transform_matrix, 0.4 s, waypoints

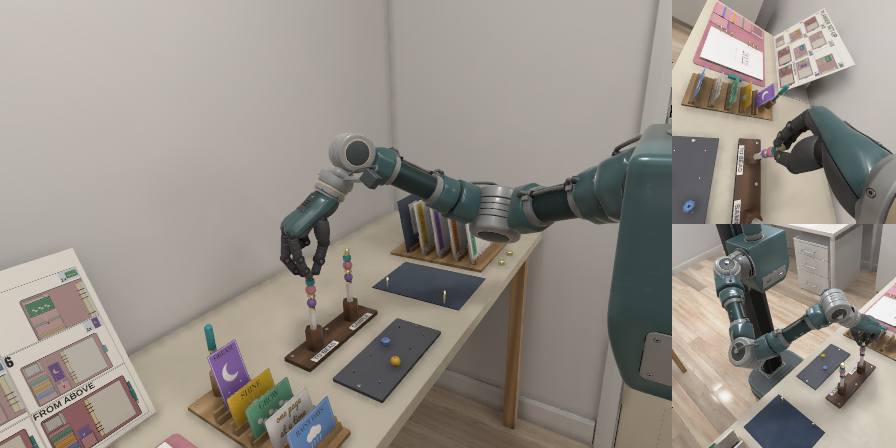R 569 -16 165, 2 0 -100, 45 89 0, 4, tips 14 36 124, 24 53 125, 6 57 125, -10 42 56, -22 41 51. Base. Camera 91 488 480, 60 -74 -32, -79 -61 -8
matrix: -0.891 0.455 0.016 0.569 0.455 0.891 -0.004 -0.016 -0.016 0.003 -1.000 0.165; gripper: 0.004; thumb: 0.014 0.036 0.124; index: 0.024 0.053 0.125; middle: 0.006 0.057 0.125; ring: -0.010 0.042 0.056; little: -0.022 0.041 0.051
base: 0.000 0.000 0.000

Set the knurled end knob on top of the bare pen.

matrix: -0.331 0.944 0.011 0.569 0.944 0.331 0.002 -0.015 -0.002 0.011 -1.000 0.163; gripper: 0.000; thumb: 0.016 0.051 0.120; index: 0.022 0.047 0.123; middle: 0.005 0.050 0.121; little: -0.021 0.041 0.051
